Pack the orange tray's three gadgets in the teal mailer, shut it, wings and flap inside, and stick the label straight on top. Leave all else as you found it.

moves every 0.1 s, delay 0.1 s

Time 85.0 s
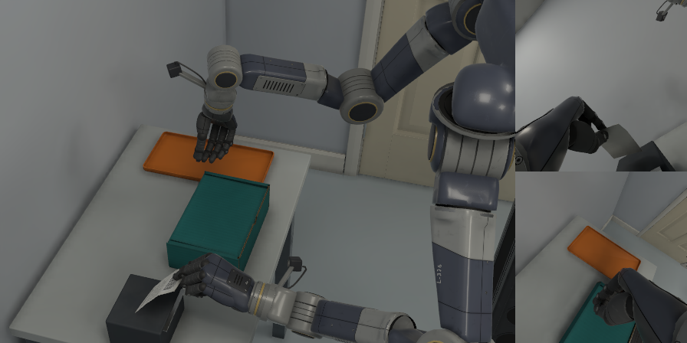C541 R467738533471585456514549586000t514539624i522548625m504549625r487551622l472553609e551707545 L465737445414547522545588488000t515459624i517450625m506456563r490458556l478458551e567700380

hold
hold
hold
hold
L501500501
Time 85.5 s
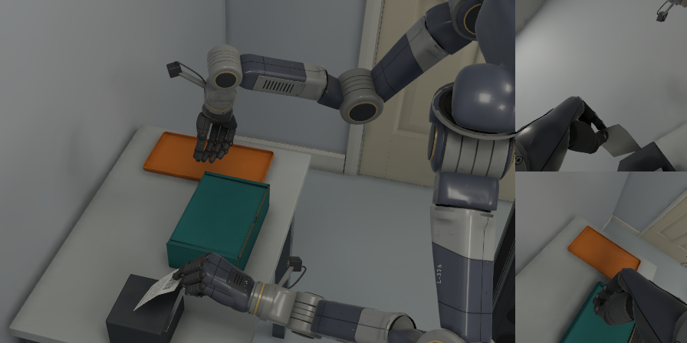C541 R467738533471585456514549586000t514539624i522548625m504549625r487551622l472553609e551707545 L465737445414547522545588488000t515459624i517450625m506456563r490458556l478458551e567700381

hold
hold
hold
L505499512t505481492m500499500r500499499
L510499524e495508508
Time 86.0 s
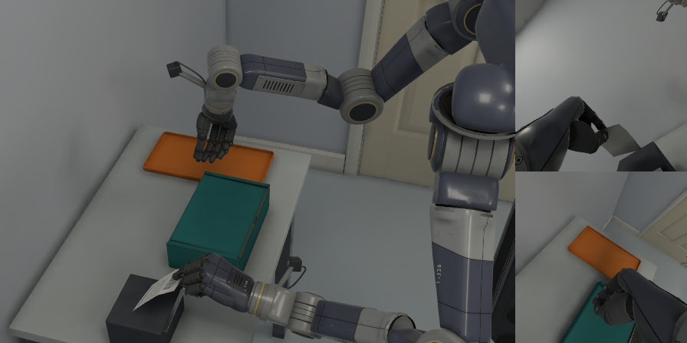C541 R467738532471585456514549586000t514539624i522548625m504549625r487551622l472553609e551707545 L465737447414547522545588488000t515459624i517450625m506455563r490458556l478458551e567701381

L514500536500500501500e491511512
L516501543500500502500e494517519
L518501546e499521525
L518500546501501502500e501521527
L518499546
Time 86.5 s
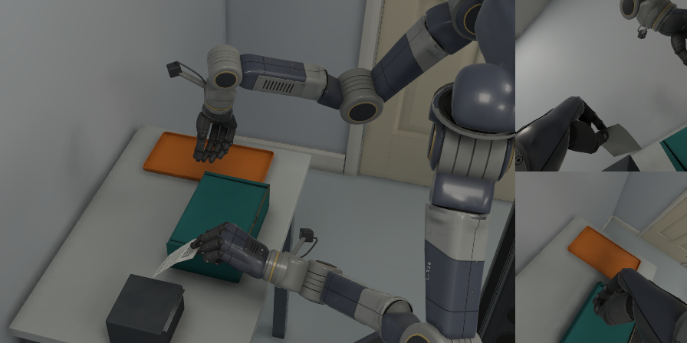C541 R467738533471585456514549586000t514539624i522548625m504549625r487551622l472553609e551707545 L473737470413544522543590489000t515459624i517450625m506455563r490457556l478458551e565710392

L517500546500501501500e493517528
L517500546500501501500e493516530
L517501546501501502500e501518534
L518500545e509518538
L518501544500500501500e509515538
